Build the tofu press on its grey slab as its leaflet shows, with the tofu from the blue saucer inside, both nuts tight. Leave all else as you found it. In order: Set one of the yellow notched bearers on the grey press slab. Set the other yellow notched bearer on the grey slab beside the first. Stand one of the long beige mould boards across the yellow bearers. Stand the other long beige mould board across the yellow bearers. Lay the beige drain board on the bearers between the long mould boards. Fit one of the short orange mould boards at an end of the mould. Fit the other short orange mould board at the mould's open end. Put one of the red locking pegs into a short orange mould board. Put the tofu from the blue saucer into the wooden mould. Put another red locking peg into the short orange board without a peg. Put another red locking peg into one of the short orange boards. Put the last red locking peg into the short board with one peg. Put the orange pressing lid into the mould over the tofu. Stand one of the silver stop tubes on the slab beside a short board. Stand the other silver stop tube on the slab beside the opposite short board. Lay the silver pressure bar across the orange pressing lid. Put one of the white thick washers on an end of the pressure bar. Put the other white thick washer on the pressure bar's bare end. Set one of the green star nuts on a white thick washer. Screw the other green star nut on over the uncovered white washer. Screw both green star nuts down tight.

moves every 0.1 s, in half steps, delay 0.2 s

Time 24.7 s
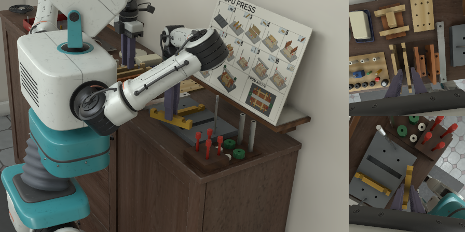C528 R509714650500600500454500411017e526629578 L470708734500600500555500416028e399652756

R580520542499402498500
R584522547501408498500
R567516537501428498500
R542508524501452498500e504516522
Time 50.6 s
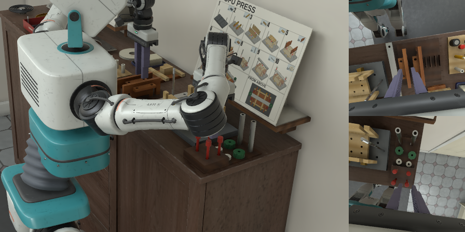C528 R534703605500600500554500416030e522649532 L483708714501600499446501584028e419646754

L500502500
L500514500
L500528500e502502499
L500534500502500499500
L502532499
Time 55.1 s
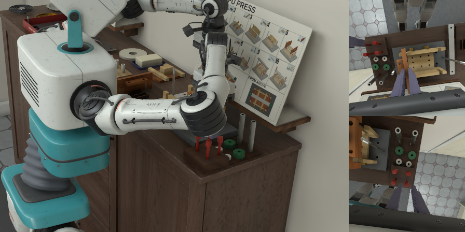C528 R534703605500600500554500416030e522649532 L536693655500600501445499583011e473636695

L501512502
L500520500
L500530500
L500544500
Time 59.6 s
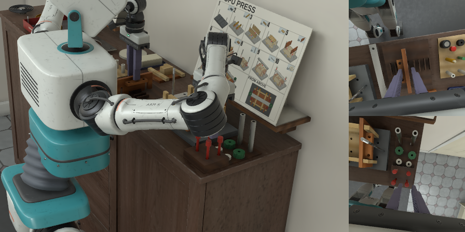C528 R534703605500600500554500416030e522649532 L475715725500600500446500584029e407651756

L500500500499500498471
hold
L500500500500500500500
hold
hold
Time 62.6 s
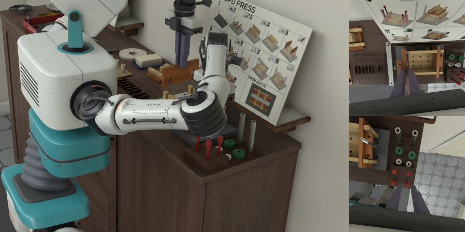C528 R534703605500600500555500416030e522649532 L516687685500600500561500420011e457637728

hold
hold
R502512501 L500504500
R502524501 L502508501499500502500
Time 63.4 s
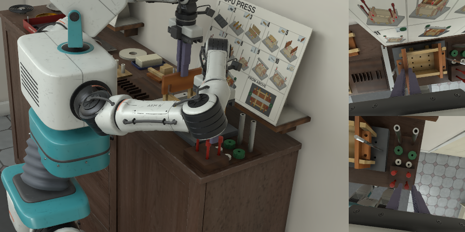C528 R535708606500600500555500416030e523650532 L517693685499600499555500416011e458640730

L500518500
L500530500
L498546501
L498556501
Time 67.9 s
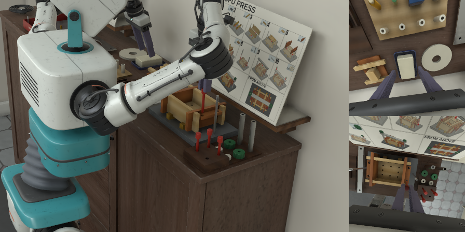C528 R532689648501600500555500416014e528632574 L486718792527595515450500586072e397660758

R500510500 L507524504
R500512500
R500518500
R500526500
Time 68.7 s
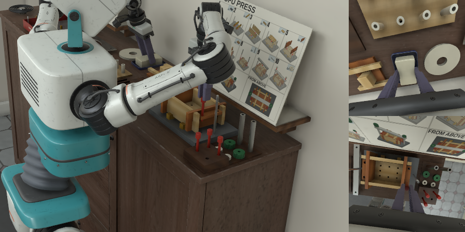C528 R533697648501600500555500416014e530636573 L488726793527595515450500586047e399662758

R502522499
R500512500
R500508500
R500506500500500500512
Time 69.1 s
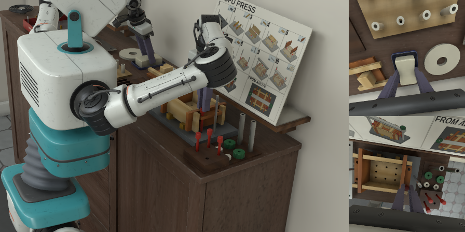C528 R533705648501600500555500416014e531638573 L488726793527595515450500586047e399662758

R500504500
hold
hold
hold
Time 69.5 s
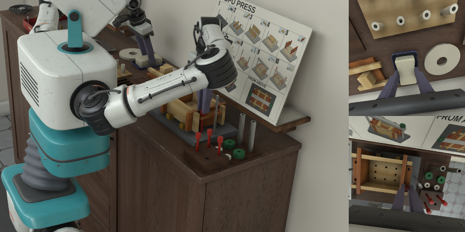C528 R533706648500600500554500416015e532638572 L488726793527595515450500586047e399662758

hold
R500474500 L500478500
R502450493500500500505 L503452495500504500500
R510448462 L513428463501520504500
R520464424 L521418428500536506500e519464495
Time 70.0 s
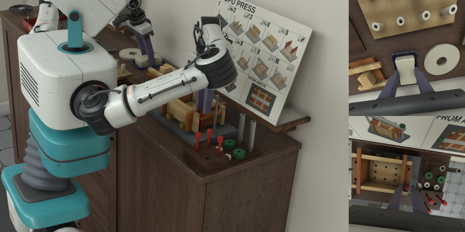C528 R533704648500600500554500416026e531638572 L488724793526595515450500586047e399662758

R528490401 L529420403500540508500
R530512392e488524404 L532430393500538508500
R529524396e482530407 L533442389500538506500
R525526404e481534418 L534446385497538505500
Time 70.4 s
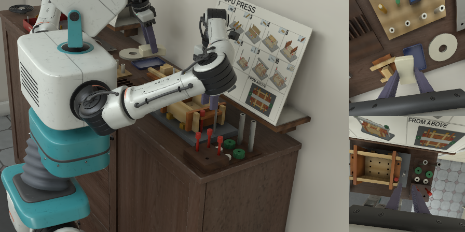C528 R537697634501600501554500416031e530638559 L492708780526596510469498595047e403655757

R519522426498500501500 L534450383497538503500
R514514453 L536452382497538503500
R507508479 L536458384497536503500
R501502496498500501500 L536460382497536503500e554464477
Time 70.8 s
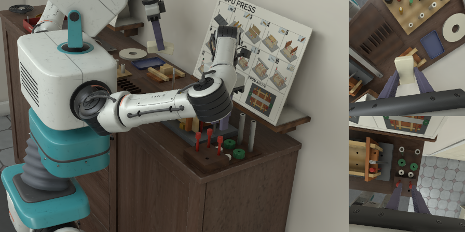C528 R542702614500600501555501416031e526645541 L500696755524597502498498600047e411648755

R500500500 L535464380498538501500e555464472
L537464380498538499500e558468469
L536470378496538499500e561474466
R500500500 L538476375496538499500e564478463
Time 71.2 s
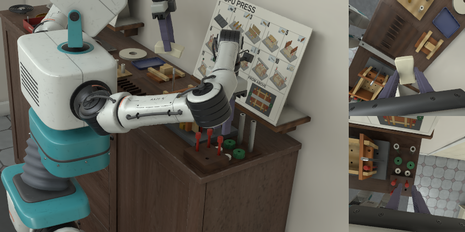C528 R543703611500600500555500416031e526647539 L508687729521598495526499597047e423641750

L538484375495538497500e566484461
L538490375495540495500e565490459
L536504378496542495500e565498457
L535520380496542495500e565506457
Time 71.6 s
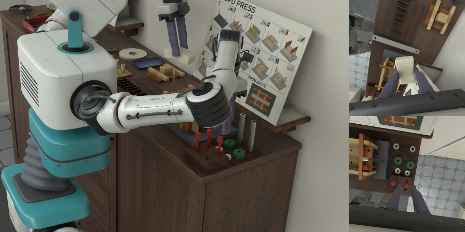C528 R543703611500600500555500416031e526646539 L516682702519597487552501585047e437635742

L531548394494540493500e558522469
L526568416494536493500e547534483
L515568450496524495500e528534496
L507554479497512497500e512526505
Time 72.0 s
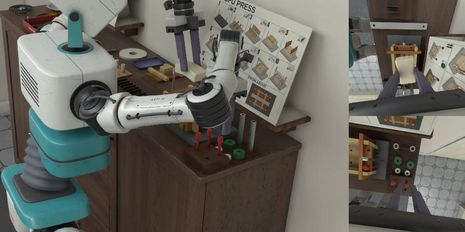C528 R543703611500600500555500416031e526646539 L524687677517596478576501565047e452637733

L501530496497506497500
L501508502499502498500
hold
L500498500
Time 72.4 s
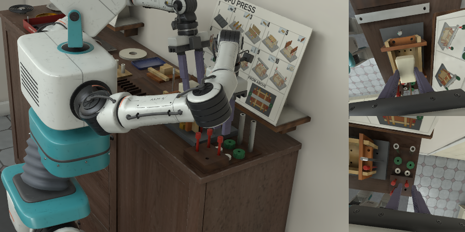C528 R543703611500600500555500416031e526646539 L526699670516595474584500554047e456642733

hold
R500502500 L498502501
R500512500 L501510502498498499500
R500524500 L502518501
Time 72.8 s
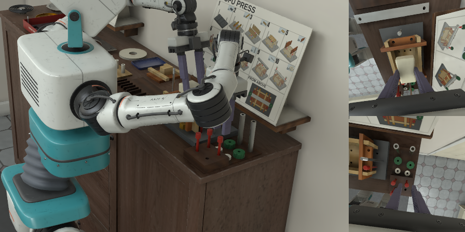C528 R543703611500600500555500416031e526646539 L526699670517595474584500554047e456642733

R500530500 L502518501
R500530500500500500469 L500514500499500498500
R500520500 L498510501
L500510500
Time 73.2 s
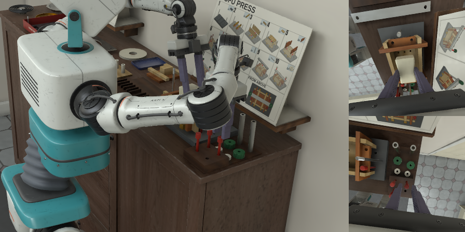C528 R543707611500600500555500416031e526648538 L527702670517595474583500555047e456644734

L500522500
L500536500
L500542500
L500538500
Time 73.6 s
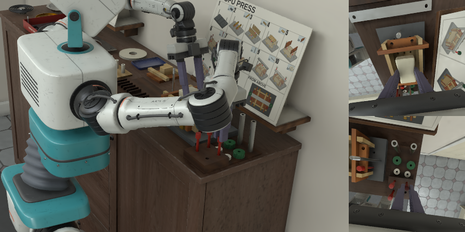C528 R543710611500600500555500416014e526649538 L527705670518595473583499555047e456646735

L498526501
L500514500500500500516
L500504500
L500502500
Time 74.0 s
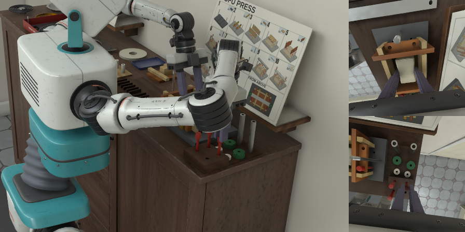C528 R543710611500600500555500416014e526649538 L527713670518595473583499555047e456649736

hold
hold
hold
hold
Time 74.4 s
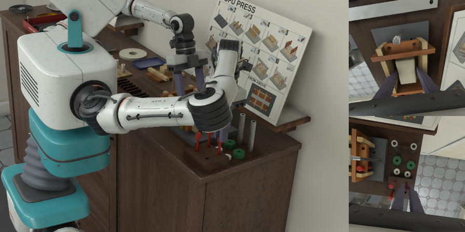C528 R543710611500600500555500416014e526649538 L527714670518595473583499555063e457649736

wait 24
R500466500 L500488500
R499430502e493470510 L500474500
R491404519e495454528 L498454501
R480394541e499444548 L499434502502504499500
R467404569e501438570 L497412518508520498500
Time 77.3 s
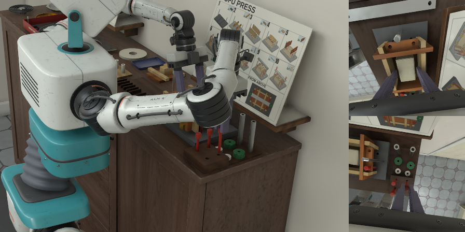C528 R543700612500600500554500416014e526646539 L527710670518595473583499555063e456648736

R457426591e501440587 L490402540515542494487
R451448605e500448598 L483420573521562492500
R447464615e498456602 L479450603525576493500
R446478619e492464606 L477482619526580495500
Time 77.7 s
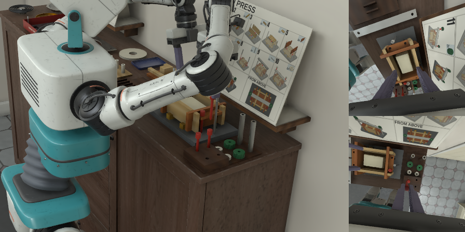C528 R535681628500600499555499416014e525633554 L525691676516596477593493535063e454642734

R446488619e485472608 L474504623524578497500
R444496619e481482609 L472522624521574500500
R444504619e475490611 L474530623519568503500
R446516617e470498608 L476536621518562503500
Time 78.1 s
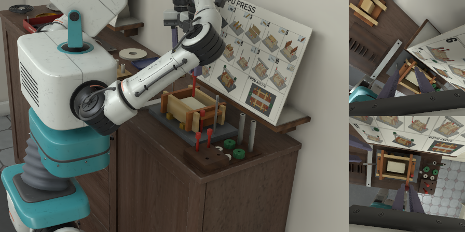C528 R523676653500600499555499416014e523625578 L519688701509599487596488476050e449643739

R448526612 L475542617514556504500
R457542593 L476546615511550503500
R470552571 L476548615511544503500
R486544537 L477550612509534504500
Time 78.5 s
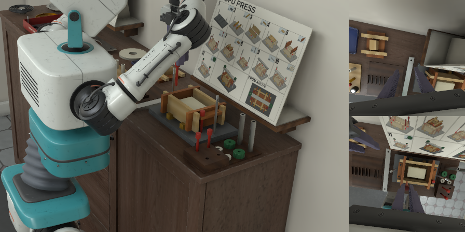C528 R511680678500600499555499416014e516625602 L514696727503600495576495435050e442649746

R497528511 L479550610505522503500e468520519
R502514499 L480552605502510501500
L480550599
L484540577
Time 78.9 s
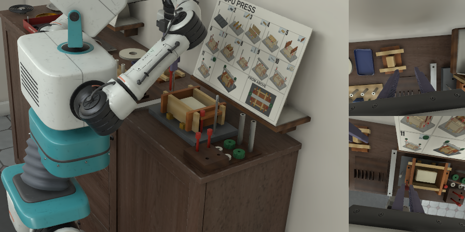C528 R508688685500600500555500416014e515628611 L508707752500600499560499420050e436655751

L491526548502500499500
L496512522
L500504506
hold
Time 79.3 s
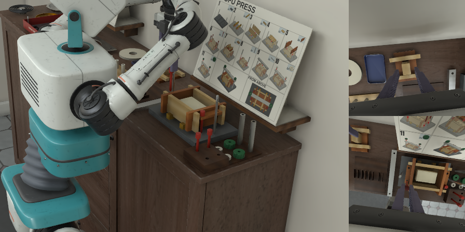C528 R508689685500600500555500416014e515629611 L505715766500600499559499419050e432659754

hold
R500504500
R500510500
R502512499
R502510499 L500500500
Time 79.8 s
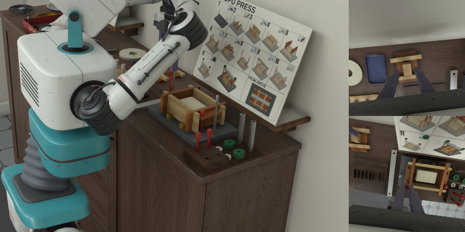C528 R508689685500600500555500416014e515629611 L505715767500600500559500420050e432659754

R500510500
R500512500
R500518500
R500528500
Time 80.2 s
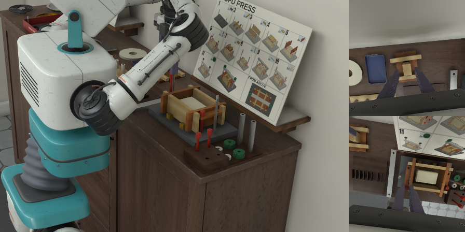C528 R508691685500600500555500416014e516630610 L505715767500600500559500420050e432659754

R500542500e506508500
R500550500
R500544500
R500532500
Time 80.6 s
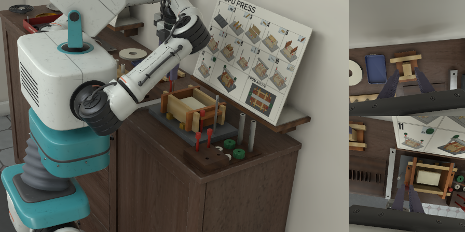C528 R508697685500600500554500416014e517631610 L505715767500600500559500420050e432659754

R500520500
R500512500
R500510500
R500508500500500500512
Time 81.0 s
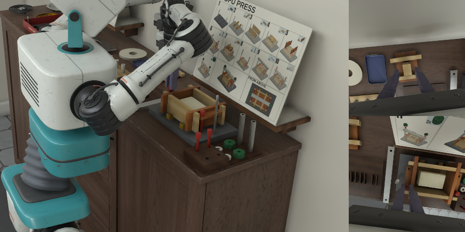C528 R508705685500600500555500416014e519634611 L505715767500600500559500420050e432659754

hold
hold
R500500500
hold
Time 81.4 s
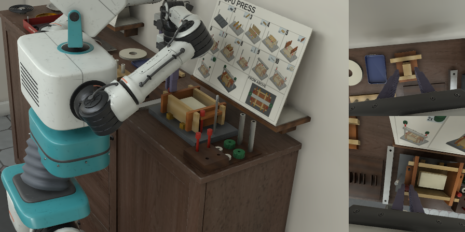C528 R508706685500600500554500416022e519635611 L505715767500600500559500420050e432659754

hold
R500490500
R502476493
R510466460
R522464421500500500505
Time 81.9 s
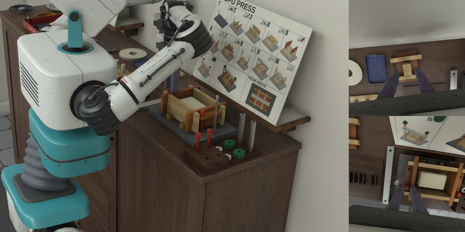C528 R508706685500600500555500416026e519634611 L505715767500600500559500420050e432659754

R531476394e527476395
R533490381
R534500376
R533504374
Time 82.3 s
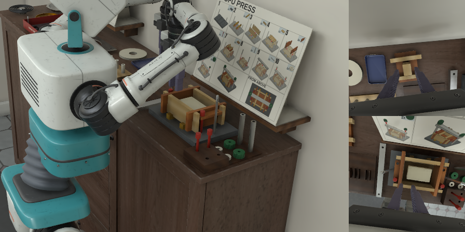C528 R512699670500600501555500416026e523630596 L505715766500600500559500420050e432659754

R533508374e507516378
R534510376e497520378
R534512376e491532380
R532514383e485538388
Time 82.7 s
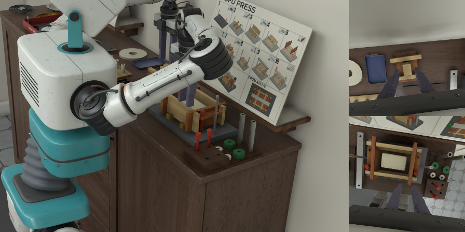C528 R520700643500600501555501416031e528632568 L505715767500600500559500420050e432659754

R524512408
R516508439
R510504470
hold
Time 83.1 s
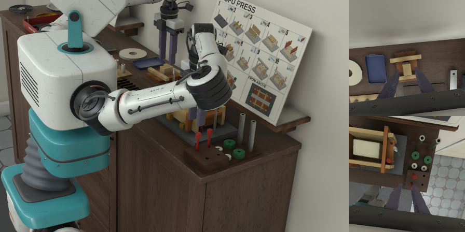C528 R526702620500600501555501416031e525640544 L505715766500600500559500420050e432659754

R499500498
hold
R500502500
R500512500
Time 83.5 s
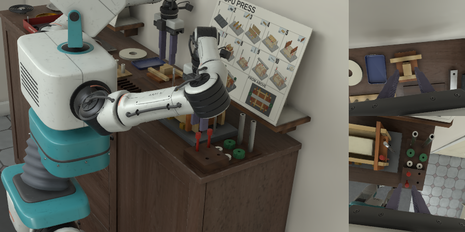C528 R528703616500600500555500416031e524642541 L505715767500600500559500420050e432659754

R500524500
R500530500
R500530500
R500518500
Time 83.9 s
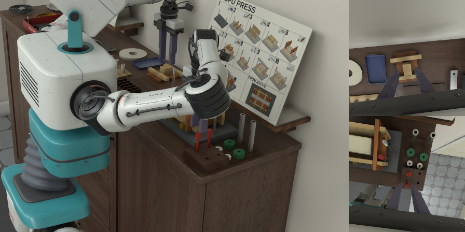C528 R527705616500600500555500416031e525643541 L505715767500600500559500420050e432659754

R500506500
hold
R500500500500500500469
hold
hold
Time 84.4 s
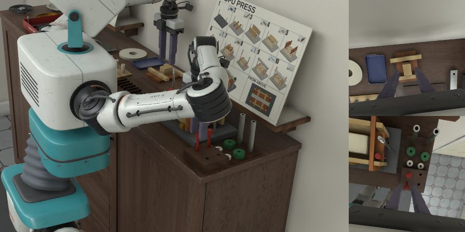C528 R528710616500600500555500416031e526644541 L505715767500600500559500420050e432659754

hold
hold
hold
hold
hold
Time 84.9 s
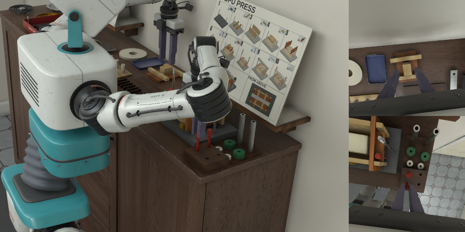C528 R528710616500600500555500416014e526644541 L505715767500600500559500420050e432659754

R500466500
R499432504e490470507
R497416528e492452531
R495414555
R494428583
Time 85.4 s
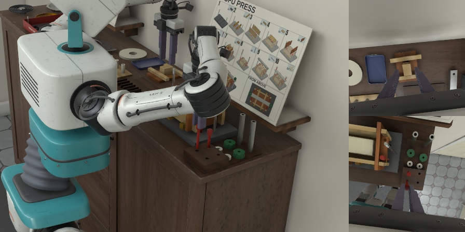C528 R527700617500600500554500416014e524641541 L505715766500600500559500420050e432659754

R493448600
R491464610e499460608
R491472615e493466610
R489478617e490478611
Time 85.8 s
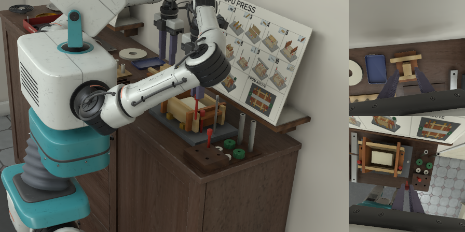C528 R526686635500600499555499416014e525631559 L505715767500600500559500420050e432659754

R491484617e486488612
R491492617e480498614
R492496619e474504615
R492504619e468514615
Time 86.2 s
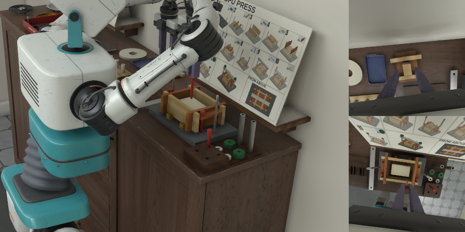C528 R523681661499600499555499416014e522625584 L505715767500600500559500420050e432659754

R493512614e461524613
R494526597
R496534576
R501532541
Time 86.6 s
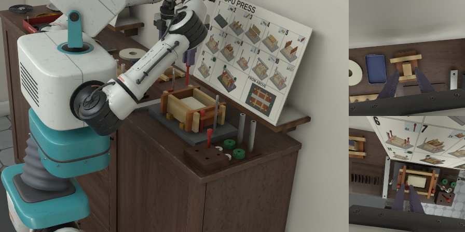C528 R521682686499600499555499416014e515628610 L505715767500600500559500420050e432659754

R503524512
R502512499
hold
hold
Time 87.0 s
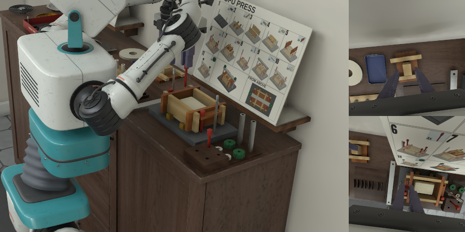C528 R520688693500600500555500416014e511633620 L505715767500600500559500420050e432659754

R500506500
R502512499
R502512499
R500510500
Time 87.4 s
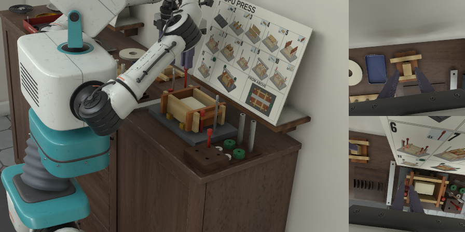C528 R520689693500600500555500416014e512634620 L505715767500600500559500420050e432659754

R500510500
R500512500
R502518499
R500526500
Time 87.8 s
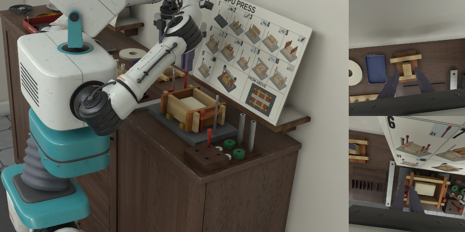C528 R520692693500600500555500416014e513634619 L505715767500600500559500420050e432659754

R500540500
R500550500
R500546500
R500534500
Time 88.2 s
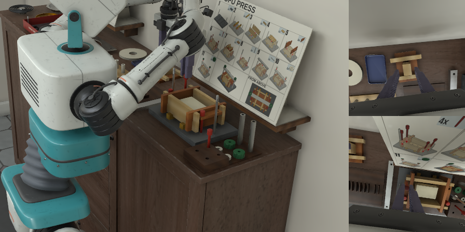C528 R520699693500600500554500416014e515636619 L505715767500600500559500420050e432659754

R500520500
R500512500
R500508500
R500508500500500500512
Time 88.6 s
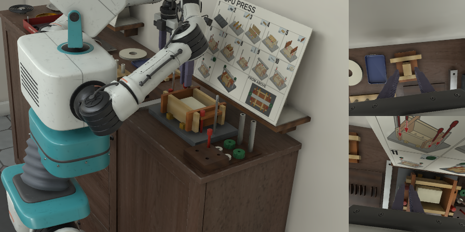C528 R520705693500600500554500416014e517639618 L505715767500600500559500420050e432659754

hold
hold
hold
hold
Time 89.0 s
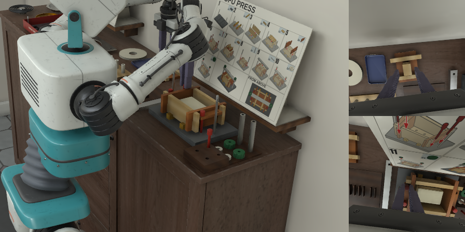C528 R520707693500600500554500416019e517640618 L505715767500600500559500420050e432659754

hold
R500488500
R501474496e491482498
R504450478
R510432454500500500505
